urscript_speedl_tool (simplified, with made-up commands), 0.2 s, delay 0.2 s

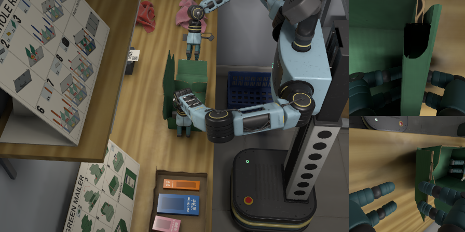R 42 1348 1395, -7 83 -55, -11 -55 -83, 33, tips 19 -25 109, 19 25 110, -19 25 110, -19 -25 110. L -3 1442 1063, 0 100 0, -8 0 -100, 5, tips 19 11 106, 19 -10 106, -19 -12 106, -19 8 108. Base. Camera 2235, -3 78 62, 100 3 0

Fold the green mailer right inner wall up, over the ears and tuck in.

right: speedl(in_tool([0.000, 0.099, 0.070, -0.17, 0.01, 0.00]), a=5)
right: rq_move(178)
right: set_thumb([0.000, 0.000, 0.000])
right: set_index([0.000, 0.000, 0.000])
right: set_middle([0.000, 0.000, 0.000])
right: set_ring([0.000, 0.000, 0.000])
left: speedl(in_tool([0.000, 0.000, 0.000, 0.00, 0.00, 0.00]), a=5)
left: rq_move(255)
left: set_thumb([0.000, 0.000, 0.000])
left: set_index([0.000, 0.000, 0.000])
left: set_middle([0.000, 0.000, 0.000])
left: set_ring([0.000, 0.000, 0.000])
set_base([0.000, 0.000, 0.00])
